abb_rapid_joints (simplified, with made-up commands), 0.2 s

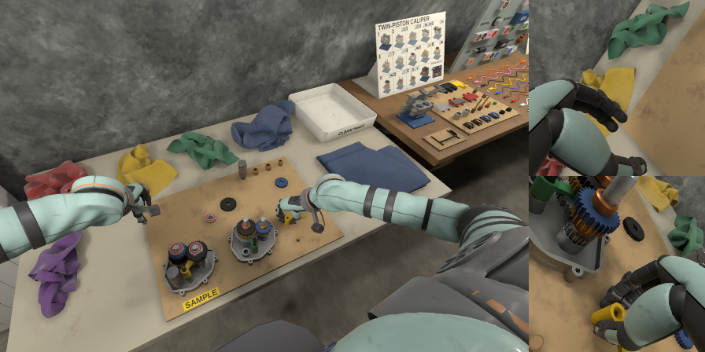R joints 8 57 -34 99 67 -42 5, 396 -308 29, 0 0 -100, 84 54 0, 11, tips 13 26 104, 21 49 105, 6 50 105. L joints 74 36 -86 92 59 -66 92, 520 35 160, 0 0 -100, -96 27 0, 38, tips 12 -14 104, 20 -64 105, 5 -64 105. Torso joints 360. Base. Camera 77 -41 688, 57 -33 -75, -49 -87 1
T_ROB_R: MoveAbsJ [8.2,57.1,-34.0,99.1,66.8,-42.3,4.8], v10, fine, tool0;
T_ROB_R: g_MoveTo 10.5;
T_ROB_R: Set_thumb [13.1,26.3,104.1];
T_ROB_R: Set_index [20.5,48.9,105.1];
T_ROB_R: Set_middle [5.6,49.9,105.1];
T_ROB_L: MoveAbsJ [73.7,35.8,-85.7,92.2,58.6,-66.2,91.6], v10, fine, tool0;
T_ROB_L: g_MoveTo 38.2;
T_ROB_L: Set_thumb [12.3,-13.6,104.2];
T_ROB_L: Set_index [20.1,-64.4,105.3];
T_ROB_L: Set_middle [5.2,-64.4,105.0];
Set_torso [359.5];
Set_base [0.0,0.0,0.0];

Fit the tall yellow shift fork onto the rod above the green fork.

T_ROB_R: MoveAbsJ [8.5,59.5,-33.2,102.7,68.1,-44.6,7.4], v150, fine, tool0;
T_ROB_R: g_MoveTo 0.0;
T_ROB_R: Set_thumb [14.0,38.1,100.3];
T_ROB_R: Set_index [19.2,43.5,103.2];
T_ROB_R: Set_middle [5.2,43.3,102.3];
T_ROB_L: MoveAbsJ [73.7,35.9,-85.7,92.3,58.5,-66.2,91.7], v10, fine, tool0;
T_ROB_L: Set_thumb [12.4,-13.5,104.2];
T_ROB_L: Set_index [20.2,-64.7,105.1];
T_ROB_L: Set_middle [5.1,-64.5,105.0];
Set_base [0.2,-0.1,0.0];
